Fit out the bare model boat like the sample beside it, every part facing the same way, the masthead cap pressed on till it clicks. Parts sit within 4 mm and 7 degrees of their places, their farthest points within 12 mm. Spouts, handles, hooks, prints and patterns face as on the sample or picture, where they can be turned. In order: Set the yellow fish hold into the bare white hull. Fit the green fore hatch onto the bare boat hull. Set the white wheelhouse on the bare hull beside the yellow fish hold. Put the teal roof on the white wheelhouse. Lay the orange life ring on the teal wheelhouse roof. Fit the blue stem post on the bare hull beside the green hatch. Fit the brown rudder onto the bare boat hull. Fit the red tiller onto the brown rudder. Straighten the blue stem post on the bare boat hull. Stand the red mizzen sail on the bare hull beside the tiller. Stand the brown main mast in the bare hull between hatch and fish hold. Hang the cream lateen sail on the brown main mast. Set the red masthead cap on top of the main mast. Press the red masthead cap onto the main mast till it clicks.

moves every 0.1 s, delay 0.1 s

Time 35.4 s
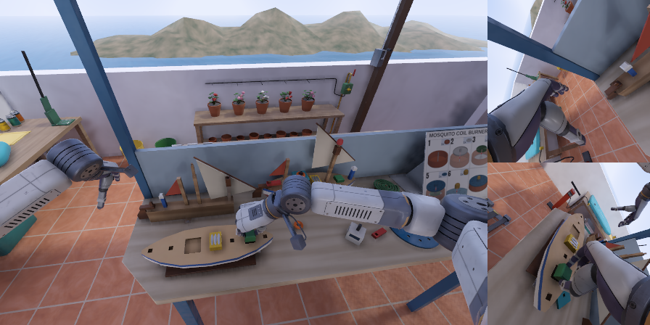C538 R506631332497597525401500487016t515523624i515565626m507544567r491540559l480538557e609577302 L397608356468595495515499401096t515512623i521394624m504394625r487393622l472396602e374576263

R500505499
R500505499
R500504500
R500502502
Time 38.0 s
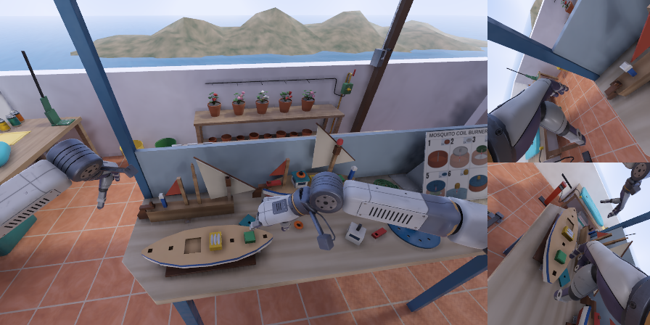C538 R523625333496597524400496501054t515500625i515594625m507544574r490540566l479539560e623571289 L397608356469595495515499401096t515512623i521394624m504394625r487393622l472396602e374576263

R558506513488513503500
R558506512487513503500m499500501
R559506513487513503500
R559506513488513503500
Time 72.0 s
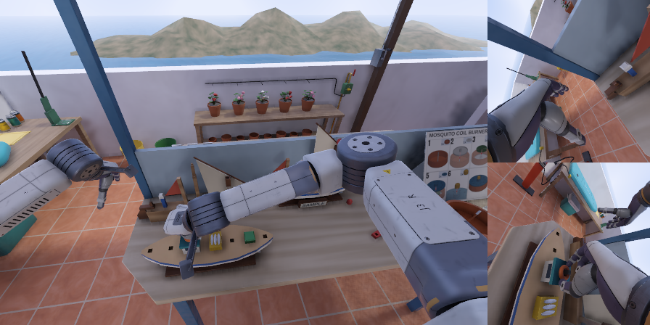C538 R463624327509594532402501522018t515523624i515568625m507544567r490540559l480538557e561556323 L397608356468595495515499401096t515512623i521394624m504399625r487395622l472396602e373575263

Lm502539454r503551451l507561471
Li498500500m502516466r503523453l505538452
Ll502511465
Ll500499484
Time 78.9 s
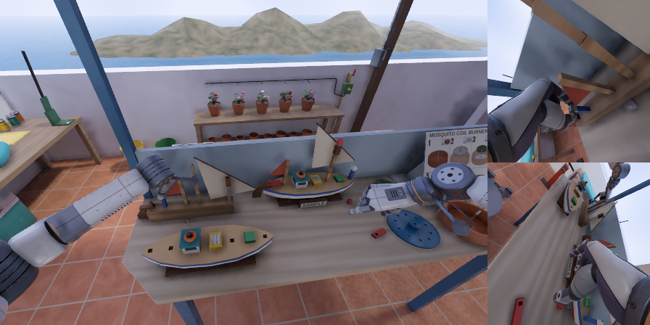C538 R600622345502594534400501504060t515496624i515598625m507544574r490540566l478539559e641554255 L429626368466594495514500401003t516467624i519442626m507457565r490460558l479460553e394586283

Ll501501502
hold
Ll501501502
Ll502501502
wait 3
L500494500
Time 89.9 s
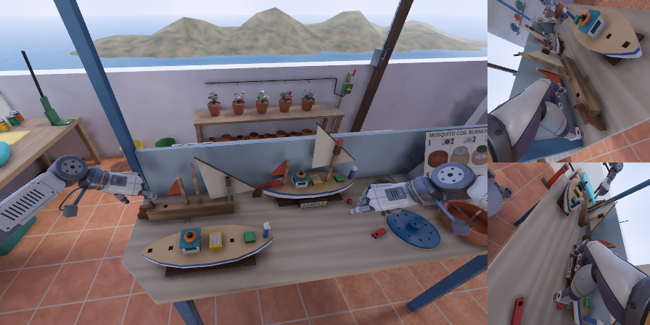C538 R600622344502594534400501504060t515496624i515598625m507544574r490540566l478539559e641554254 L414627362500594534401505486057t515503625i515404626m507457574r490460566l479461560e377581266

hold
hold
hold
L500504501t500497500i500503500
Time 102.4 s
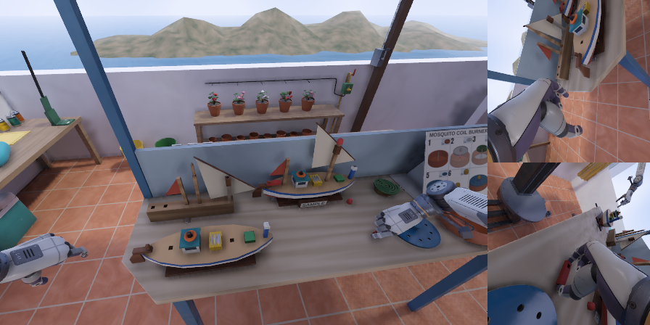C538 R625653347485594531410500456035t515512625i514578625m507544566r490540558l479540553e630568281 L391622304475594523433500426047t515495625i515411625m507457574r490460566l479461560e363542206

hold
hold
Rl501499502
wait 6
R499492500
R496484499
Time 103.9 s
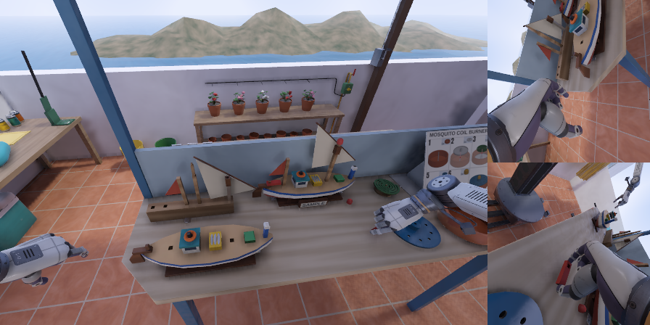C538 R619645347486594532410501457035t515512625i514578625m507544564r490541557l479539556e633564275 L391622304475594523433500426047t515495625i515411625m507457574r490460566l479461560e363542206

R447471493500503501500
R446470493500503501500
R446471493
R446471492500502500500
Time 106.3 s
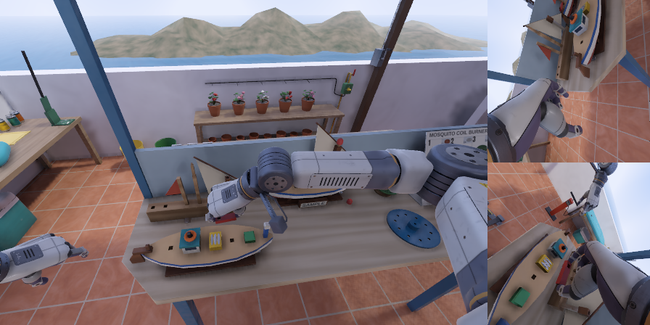C538 R486608329492594533403500477034t515512625i514578625m507544564r490541557l479539556e594556315 L391623304475594523433500426047t515495625i515411625m507457574r490460566l479461560e363543206

R439500491500503500500e439502518
R439501491500503500500e438504513 L500500500
R439499492500503501500e439501509 Le500499500
R440502492501502501500
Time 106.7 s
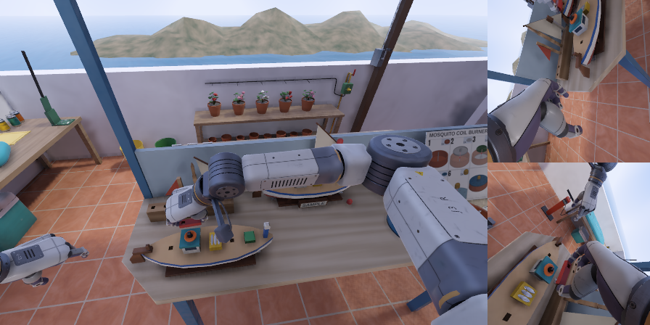C538 R463608326494594534402501481034t515512625i514578625m507544564r490541557l479539556e571557322 L391623304475594523433500426047t515495625i515411625m507457574r490460566l479461560e363543206

R446513493501503501500
R452522494
R468536496500502500500
R483540498500502500500
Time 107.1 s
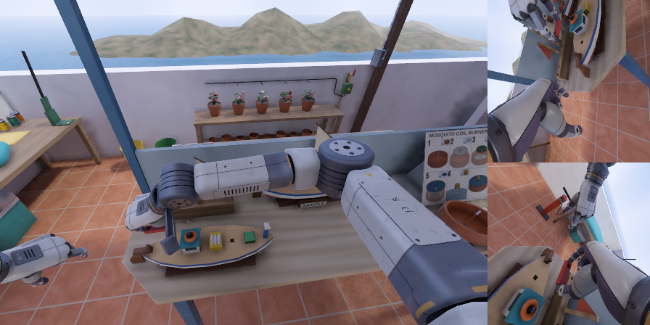C538 R441612324495594534401500484034t515512625i514578625m507544564r490541557l479539556e549560323 L391623304475594523433500426047t515495625i515411625m507457574r490460566l479461560e363543206

R495536500
R499525500e499512498
R500513500e500506499
R500505500e500501500
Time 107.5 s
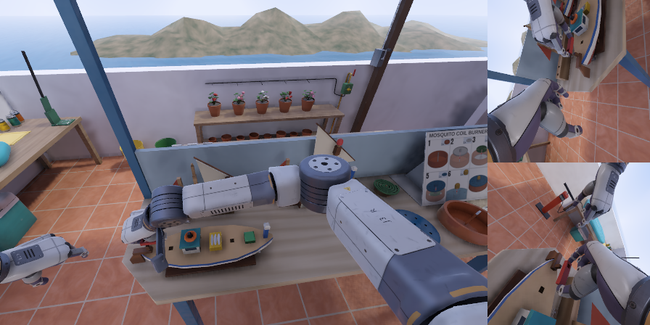C538 R436625323495594534401500486034t515512625i514578625m507544564r490541557l479539556e543568321 L391623304475594523433500426047t515495625i515411625m507457574r490460566l479461560e363543206

hold
hold
hold
hold
R500501500500499499500
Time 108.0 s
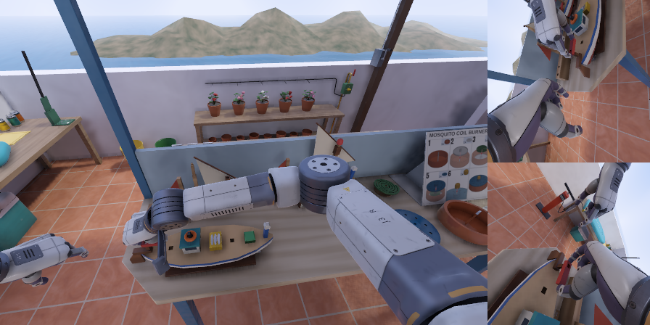C538 R436626323495594534401500486034t515512625i514578625m507544564r490541557l479539556e543568321 L391623304475594523433500426047t515495625i515411625m507457574r490460566l479461560e363543206

R500503499501498499500
R500504499
R500504499
R500504500
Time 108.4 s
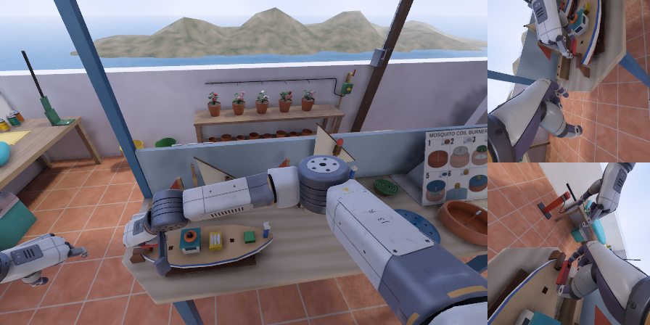C538 R437627323495594535401501484034t515512625i514578625m507544564r490541557l479539556e543568321 L391623304475594523433500426047t515495625i515411625m507457574r490460566l479461560e363543206

R500504500
R500503500
hold
hold
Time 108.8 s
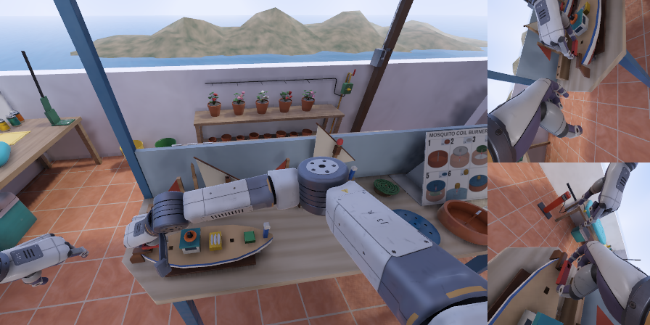C538 R436628323495594535401501484034t515512625i514578625m507544564r490541557l479539556e543569321 L391623304475594523433500426047t515495625i515411625m507457574r490460566l479461560e363543206

hold
R500504500
R500508500
R500510500
R500508500
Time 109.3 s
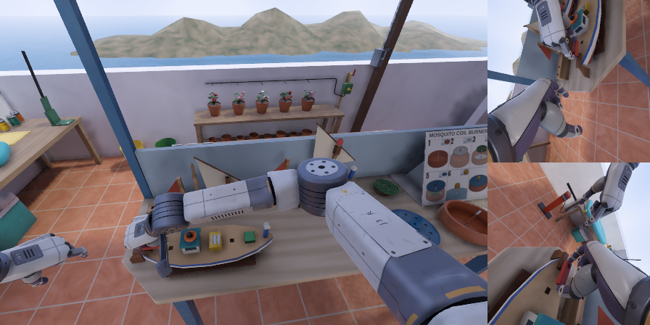C538 R436630323495594535401501484034t515512625i514578625m507544564r490541557l479539556e543570321 L391623304475594523433500426047t515495625i515411625m507457574r490460566l479461560e363543206

hold
hold
hold
Rt501508500i501492500l500499501
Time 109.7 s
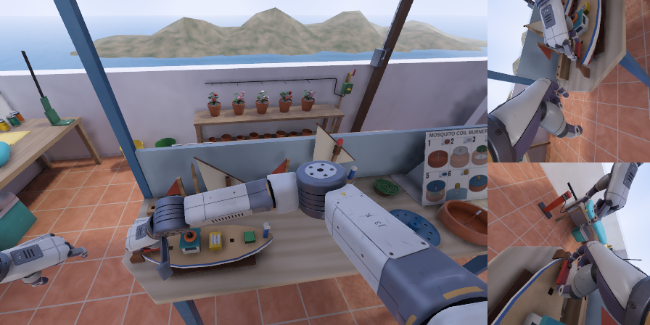C538 R436632323495594535401501484034t515512625i514578625m507544564r490541557l479539556e543571320 L391623304475594523433500426047t515495625i515411625m507457574r490460566l479461560e363543206

Rt500499500i500499500l500500501
Rt500498500i500502500l500501500
Rt500496500i500504500l500501499
R501496500t500492500i500511500m500500502r500500502l500500501
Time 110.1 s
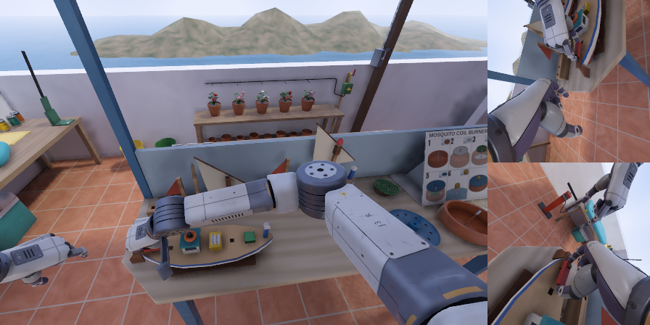C538 R436632323495594535401501484037t515509625i514580625m507544564r490541557l479539556e543571320 L391623304475594523433500426047t515495625i515411625m507457574r490460566l479461560e363543206

R501490498t500494500i500509500m500500506r500498503
R501480497t500498500m500500506r500499505
R504472496m500500506l500500502
R516467498499500500500i501500500m500500504
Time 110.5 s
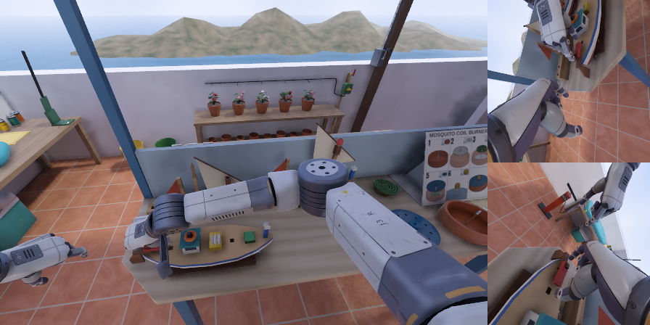C538 R437628322495594535401501484048t515503625i514589626m507543570r491540560l478539557e543569321 L391623304475594523433500426047t515495625i515411625m507457574r490460566l479461560e363543206

R531466501497500500500r500500502
R545469506496500499500r500500502l501500501e545477506
R552473509495500499500m500500501r500500502e551479503
R554476510495500499500r500500502e553483499
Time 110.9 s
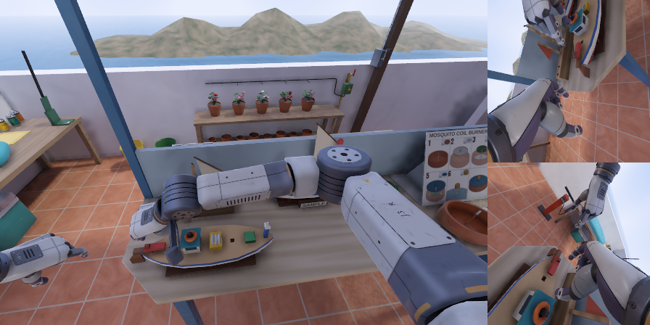C538 R447616322495594532401501484047t515504625i515589626m507543573r490540563l478539559e554562323 L391623304475594523433500426047t515495625i515411625m507457574r490460566l479461560e363543206

R554479509495500499500e555486496
R555483509495500499500r500500501e555488491 Le500500499
R557487510494500499500
R558491511494500499500
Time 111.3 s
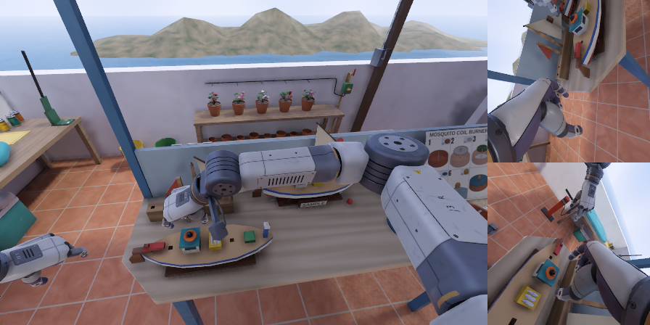C538 R468606326496596527401500484047t515504625i515589626m507543574r491540565l479539560e575555322 L391622304475594523433500426047t515495625i515411625m507457574r490460566l479461560e363543205

R560499510494500499500
R558504510495500499500
R558508510495500499500
R557513510495500498500e544504473
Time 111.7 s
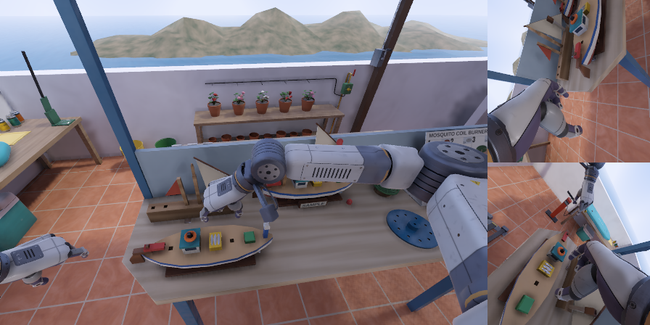C538 R490606329497598520401500484047t515504625i515589626m507543574r491540565l479539560e596556314 L391623304475594523433500426047t515495625i515411625m507457574r490460566l479461560e363543206

R555514510495500499500
R550514509495500499500
R542513507496500499500
R528514505497500499500
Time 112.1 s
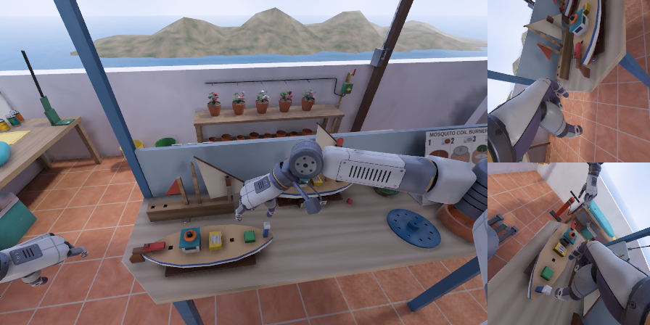C538 R512610333497599514401500484047t515504625i515589626m507543574r491540565l479539560e612558303 L391622304475594523433500426047t515495625i515411625m507457574r490460566l479461560e363543206

R514514503
R504510501
hold
R500501501
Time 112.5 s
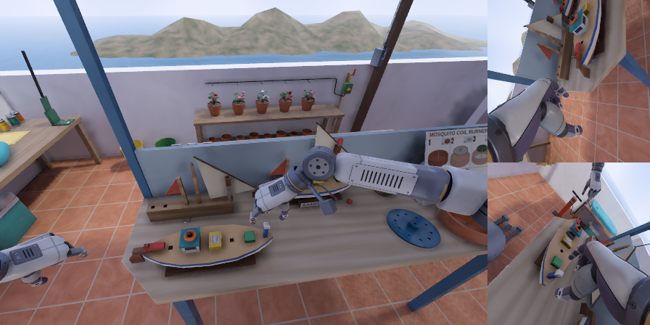C538 R520615334498599511401500484047t515504625i515589626m507543574r491540565l479539560e616561299 L391622304475594523433500426047t515495625i515411625m507457574r490460566l479461560e363543205

hold
hold
Rt500503500i500496500
hold
Rt500503500i500496500
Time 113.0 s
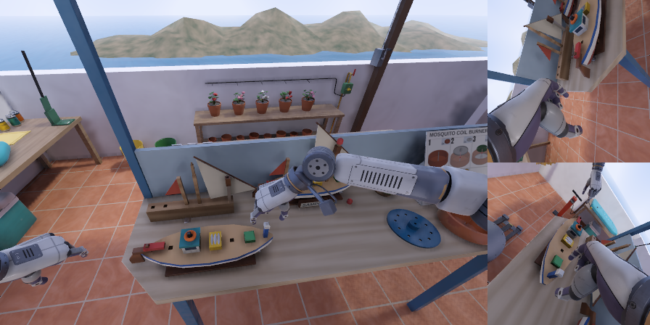C538 R520615334498599511401500484045t515505625i515587626m507543574r491540565l479539560e616561299 L391622304475594523433500426047t515495625i515411625m507457574r490460566l479461560e363543205

Rt500503500i500496500
Ri500495500
Rt500503500i500495500
Rt500503500i500495500
Ri500495500
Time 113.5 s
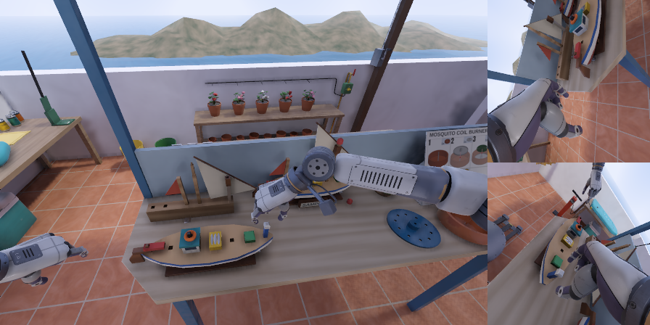C538 R520615334498599511401500484038t515509625i515581626m507543574r491540565l479539560e616561299 L391622304475594523433500426047t515495625i515411625m507457574r490460566l479461560e363543206

Rt500503500i500495500
Rt500503500i500495500
Rt500504500i500495500
Rt500504500i500495500
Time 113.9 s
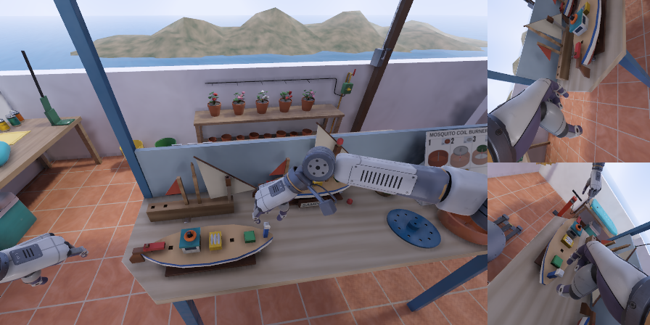C538 R520615334498599511401500484031t515513625i515574626m507543574r491540565l479539560e616561299 L391622304475594523433500426047t515495625i515411625m507457574r490460566l479461560e363543206

Rt500504500i500495500
Rt500505500i500495500
Rt500505500i500495500
Rt500506500i500494500
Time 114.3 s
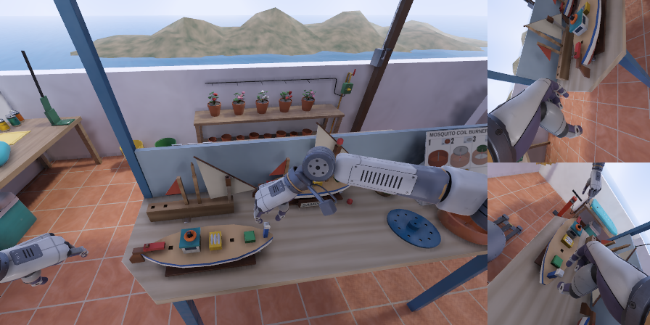C538 R520615334498599511401500484023t515517625i516568626m507543574r491540565l479539560e616561299 L391622304475594523433500426047t515495625i515411625m507457574r490460566l479461560e363543205

Rt500506500i500494500
Rt500506500i500494500
Rt500506500i501494500
Rt500506500i501494500
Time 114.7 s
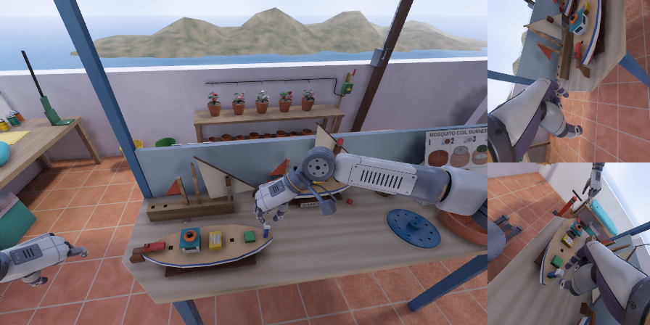C538 R520615334498599511401500484013t515525625i516561626m507543574r491540565l479539560e616561299 L391622304475594523433500426047t515495625i515411625m507457574r490460566l479461560e363543205

Rt500506500i501494500
Rt500506500i501494500
Rt499506499i500495499
Rt500506499
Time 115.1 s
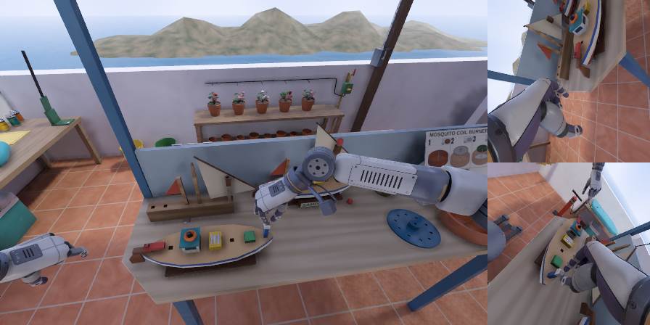C538 R520615334498599511401500484002t515532625i517554626m507543574r491540565l479539560e616561299 L391622304475594523433500426047t515495625i515411625m507457574r490460566l479461560e363543205

Rt500506500
R500501500
Rt500505500
Rt500504499i500497500
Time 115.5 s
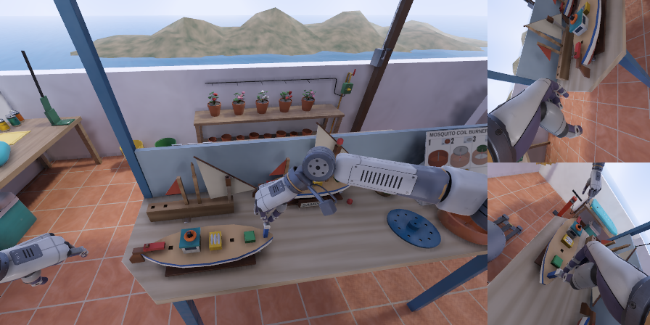C538 R520615334498599511401500484000t515538625i517551625m507543574r491540565l479539560e616561299 L391622304475594523433500426047t515495625i515411625m507457574r490460566l479461560e363543205

R500501500t501514495i502486495m500500498r500501499l500500499
Rt501507497i502492497m500500497r500500497l501500497
Rt501505499i501496499m500500497
R499501500t500504499i500501500m500500497r499500498l500500498
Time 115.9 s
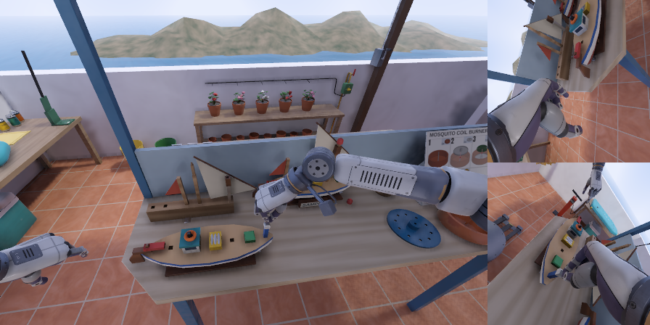C538 R520616334498599511401500484000t515539625i517549625m507543572r491540564l479539558e616561299 L391622304475594523433500426047t515495625i515411625m507457574r490460566l479461560e363543205

Rm500500499r499501500
Rt500504499m500500501r500501501l500500501
R500501500t500503499i500501500m500500503r500500502l500500502
Rr500500502
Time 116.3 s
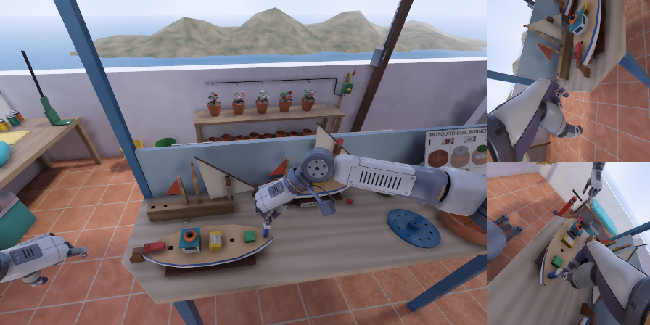C538 R519616334498599511401500484000t514539625i517550625m507543571r490541563l479539557e616561299 L391622304475594523433500426047t515495625i515411625m507457574r490460566l479461560e363543205

R500502499r500500502
Rm499500501l500500501
hold
R500501500
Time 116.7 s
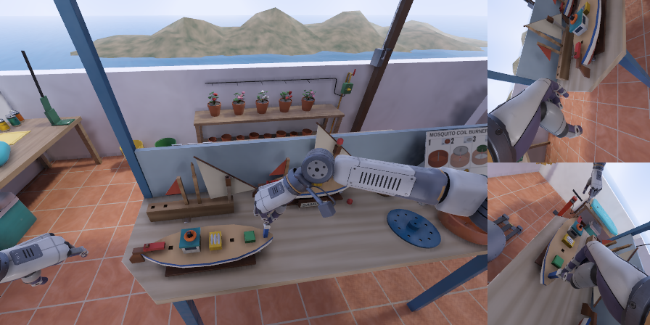C538 R519617334498599511401500484000t514538625i517550625m506543573r490541565l479539559e616561299 L391622304475594523433500426047t515495625i515411625m507457574r490460566l479461560e363543205

hold
hold
hold
R499501500
hold
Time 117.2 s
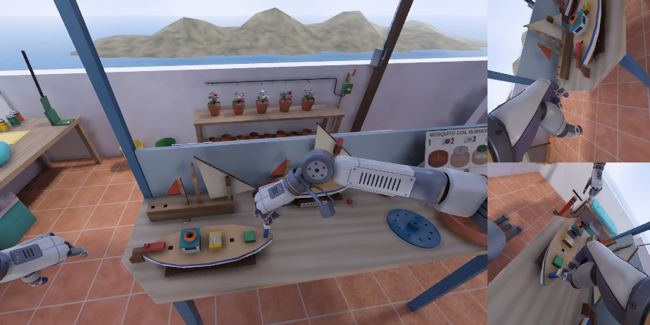C538 R519617334498599511401500484000t514538625i517550625m506543573r490541565l478539559e616561299 L391622304475594523433500426047t515495625i515411625m507457574r490460566l479461560e363543205

hold
hold
R500501500
hold
hold
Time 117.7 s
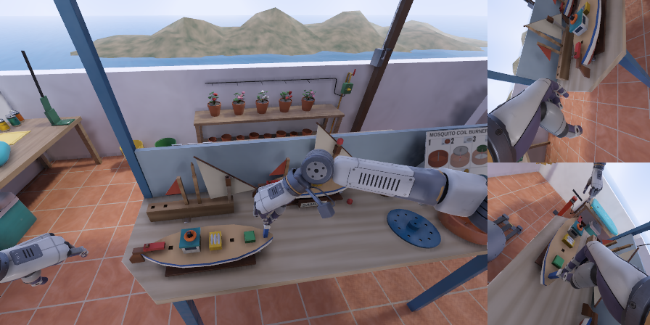C538 R519617334498599511401500484000t514538625i517550625m506543573r490541565l478539559e616561299 L391622304475594523433500426047t515495625i515411625m507457574r490460566l479461560e363543205

R500501500
R500503500
R500505500
R500506501t500505499i500499500
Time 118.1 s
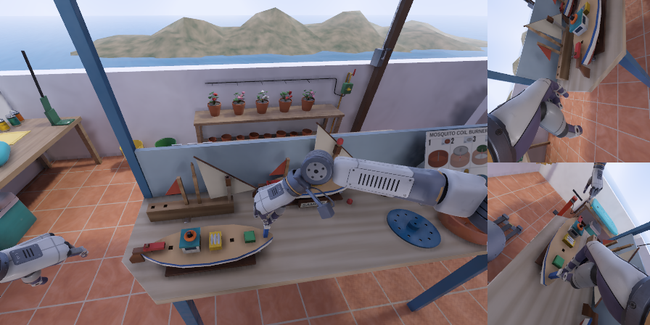C538 R519618334498599511401500484000t514538625i517550625m506543573r490541566l478539559e616562299 L391622304475594523433500426047t515495625i515411625m507457574r490460566l479461560e363543206

R500508501t501509497i501496498r500500499
R500510502t502519493i502486494m501500498r500500498l501500498
R500510501t505535482i507467480m501500497r500500497
R501510501t504529486i506471484m500500497r500500497l501500497
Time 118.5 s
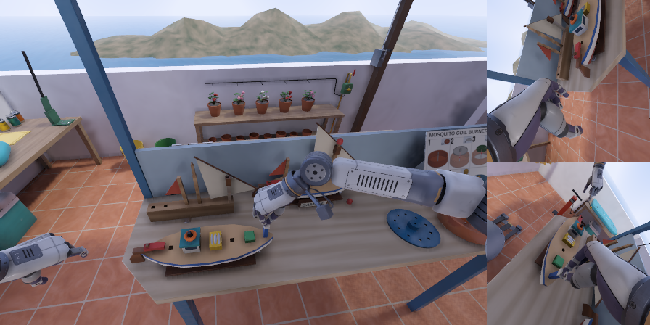C538 R519619334498599511401500484000t514541624i517550625m506543573r490541565l479539559e616562300 L391622304475594523433500426047t515495625i515411625m507457574r490460566l479461560e363543206

Rt504524490i505477488m500500497r500500497
Rt504519493i503482492m500500497r500500497l500500498
Rt503513496i502488495m500500497r500501498l500501498
Rt503509498i501492497m500500499r500501500l500501499
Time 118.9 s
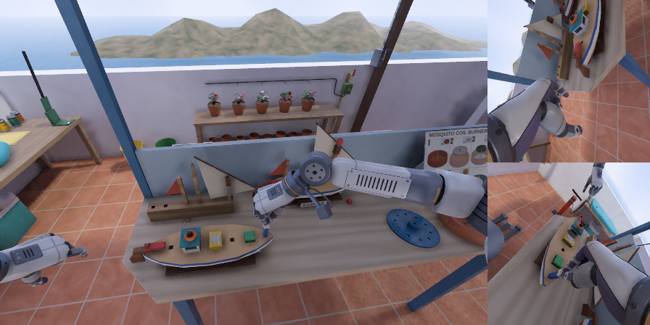C538 R519619335498599512401499484000t513541624i517549625m506544569r490540561l479539555e616563300 L391622305475594523433500426047t515495625i515411625m507457574r490460566l479461560e363543206

R501506500m500500501l500500501
R501502500m500500502r500500502e499496501
R501498500m500500502
R501495500i501492497l500500501
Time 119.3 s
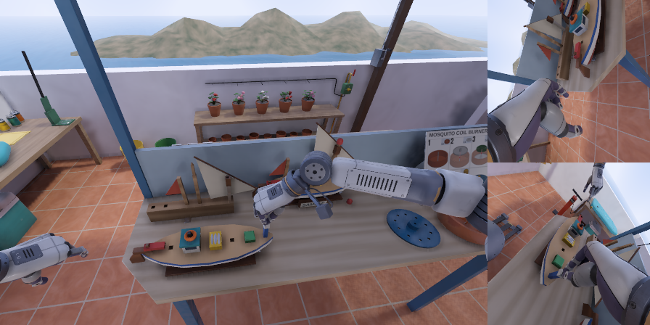C538 R519619334498599511401500484000t513541625i517550625m506544569r490541562l479540556e616562300 L391622304475594523433500426047t515495625i515411625m507457574r490460566l479461560e363543206

R502493499t503511497i502491497
R503491498t503512496i502490496
R502493499
R501497500t502511496
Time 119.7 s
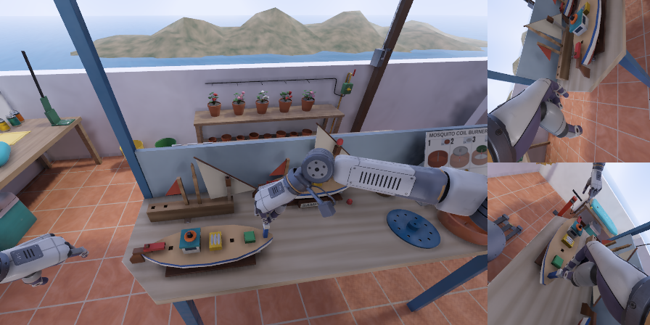C538 R520616334498599511401500484000t514542625i517551626m506544570r490541562l478540556e616561299 L391623304475594523433500426047t515495625i515411625m507457574r490460566l479461560e363543206

Rt503515494i502485494m500500499r499500499l501500499
Rt503516494i502484494
Rt503516494i503483493m500500499r500500499
R501499501500501500500t502507498i500492497m500500497r500501497l500501498 L502499503t500491499i500514500
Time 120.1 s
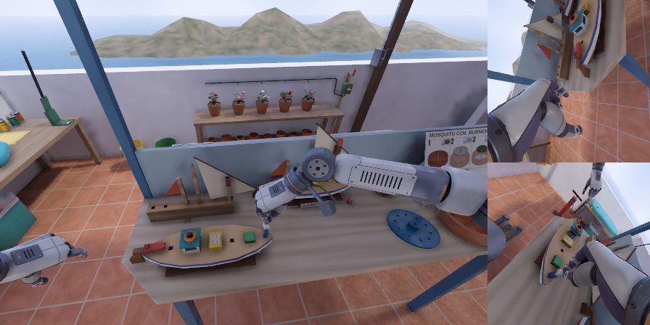C538 R520616334498599511401500484000t513542624i518551626m506544569r490541561l479540556e616561299 L391623304475594523433500426047t515495625i515411625m507457574r490460566l479461560e363543206

R503499502499504500500t502502499i500498499r500501498 L506498510499498498500
R505498506498507501500t502503498m500501500r499500500l500501500 L512495521499495496500t500491499i500506500
R508497508497511502500t502504498i501496499m500500502r500500501l500500501 L519493532498492493500t500497500i500503500
R510495511497514502500 L525489541498490492500t500497500
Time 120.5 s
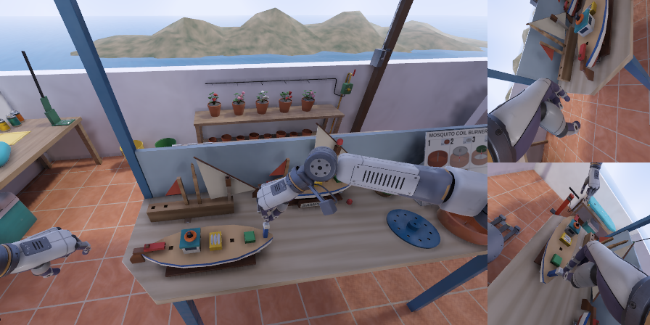C538 R521615335498600509400499490000t513541624i517552626m506544567r490541560l478541554e617560299 L394621309477595521436501423031t515486624i515422625m507457574r490460566l479461560e362546209

R513494512496517503500 L530487547497488490500t500497500
R514493513496519503500 L532484549497486489500t501499500i501502500
R515493514495519503500 L534483549497485488500t501493499i501508499m500500499r500500499l500500499
R514493514495519503500i501497499 L534482548498484488500t500498500i500502500m500499500r500500499
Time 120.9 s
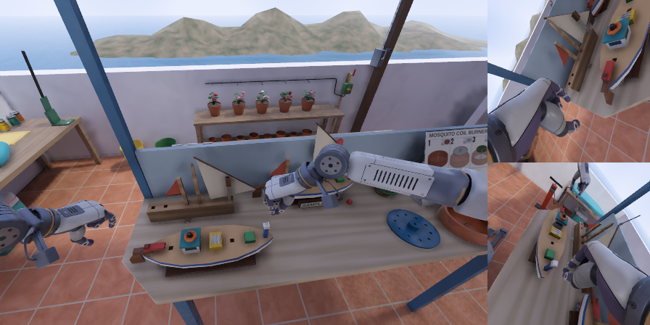C538 R526613339496600505401496514000t513541624i517551626m506544569r490542560l478540555e621560295 L406616327488598514450506413027t515483624i515426625m507457574r490460566l479461560e361560225

R514494514495519503500 L535482547498484488500t500491499i500507499m500500498r500500498l500500498
R514494513495520503500 L534481546497483488500t500502501i500495501m500500501r500500501l501500501
R515494513496519503500t501503499i500499500e508493491 L534480543497483488500e520516554
R514493513496518503500m500500501r500499501l501499501 L534480541497483487500t500504501e521512549
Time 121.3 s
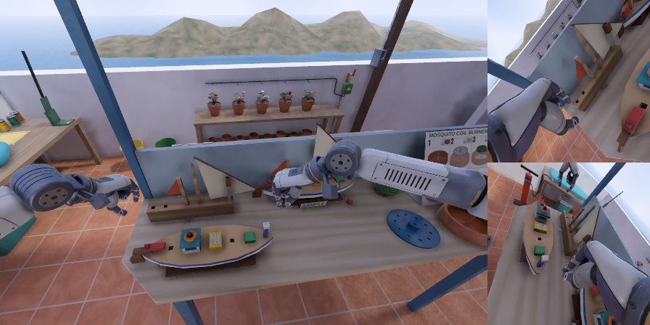C538 R531610345493600499408494539000t513540624i518550625m506544569r490542560l478540555e624559291 L420609345502600508472509404022t515479624i515428625m507457573r490460565l479461559e366572246

R512494511496516502500t501504498i500498499r500499502 L533481538497484487500e523509546
R509496508497513502500r500500501 L533481537496484487500e526506546
R507498506498509501500m500500499 L532481535495484487500
R504498504499505501500r500500499l500501499 L531483532495484488500
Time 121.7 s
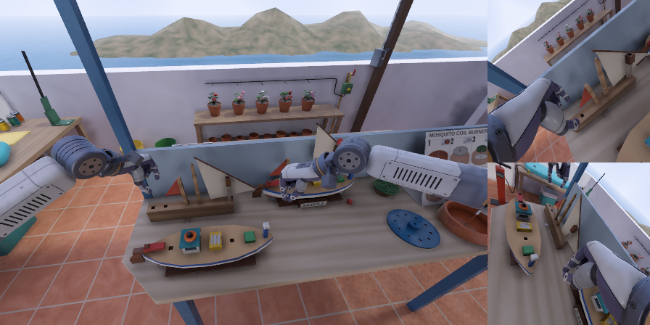C538 R535608349489599496418493557000t513540623i518551625m506544569r490541562l479539556e626556288 L434601360518598505495506400026t515482625i515424626m507457574r490460566l479461560e375576265

Rr500500499 L528488527496486489500
L522496520497489492500
L514507511498494495500
L506511504
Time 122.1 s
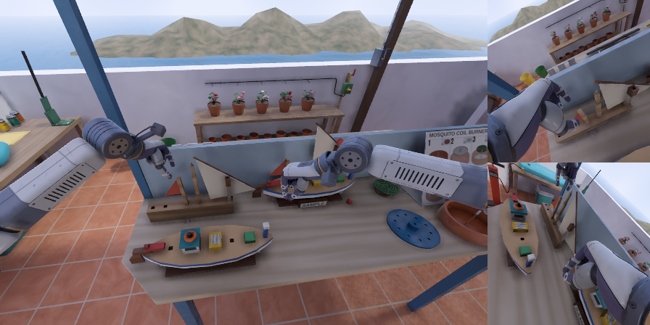C538 R536608349488599496420493559000t513540623i518551625m506544568r490541561l478540555e626556288 L444598369530595504513500401026t515482625i515424626m507457574r490460566l479461560e384577278

Ri501498499
L499502500
L500501500
hold
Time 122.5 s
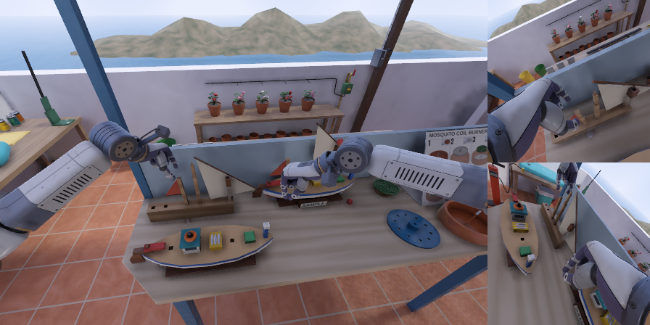C538 R536608349488599496420493559000t513541623i518552625m506544568r490541561l478540555e627556288 L445600370531595504513500401026t515482625i515424626m507457574r490460566l479461560e386578279

Rt501503499
hold
L500503500t500493500i500506500
L501510500
L503516500t500494500i500506500
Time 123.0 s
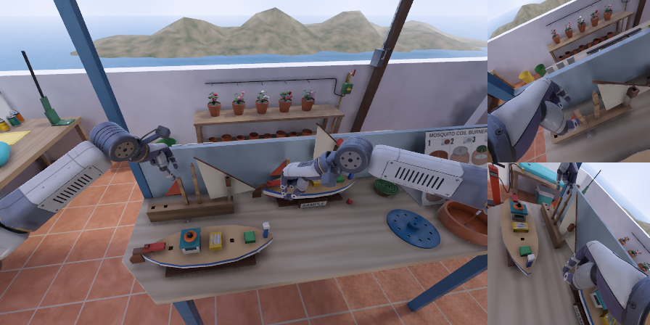C538 R536608349488599496420493559000t513541623i518552625m506544568r490541561l478540555e627556288 L445600370531595504513500401024t515480625i515426626m507457574r490460566l479461560e386579279

Ri500497499 L504520500t500495500i500506500
L504519501501499500500t500495500i500506500
L503516501t500495500i500506500
L502510500t500495500i500506500
